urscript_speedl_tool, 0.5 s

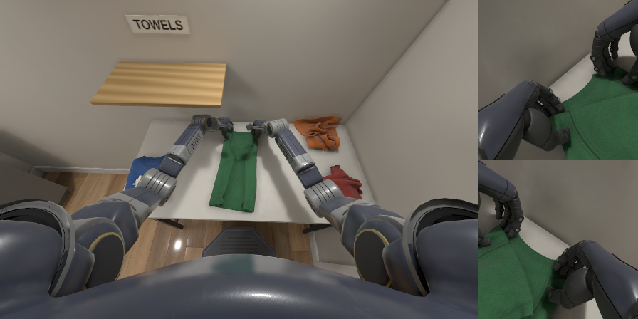R 80 676 538, -22 98 3, -9 -5 99, 30, tips 15 23 125, 21 68 125, 4 68 125, -12 70 121, -28 70 109. L -54 676 551, 22 98 -1, -32 6 -95, 30, tips 15 -23 124, 21 -68 125, 4 -69 125, -12 -68 122, -28 -69 109. Base. Head 0 60. Camera 695, 0 87 50, 100 0 0

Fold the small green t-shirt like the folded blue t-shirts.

speedl(in_tool([0.001, -0.013, -0.001, 0.00, 0.00, 0.00]), a=5) # right
rq_move(221) # right
set_thumb([0.002, 0.015, 0.000]) # right
set_index([0.000, -0.015, 0.000]) # right
set_middle([0.000, -0.017, 0.000]) # right
set_ring([0.000, -0.012, 0.000]) # right
set_little([0.001, -0.015, 0.000]) # right
speedl(in_tool([0.001, 0.013, 0.000, 0.00, 0.00, 0.00]), a=5) # left
rq_move(208) # left
set_thumb([0.000, -0.010, 0.001]) # left
set_index([0.000, 0.017, 0.000]) # left
set_middle([0.000, 0.012, 0.000]) # left
set_ring([0.000, 0.018, 0.000]) # left
set_little([0.000, 0.016, 0.000]) # left
set_base([0.000, 0.000, 0.000])
set_head([0.00, 0.00])
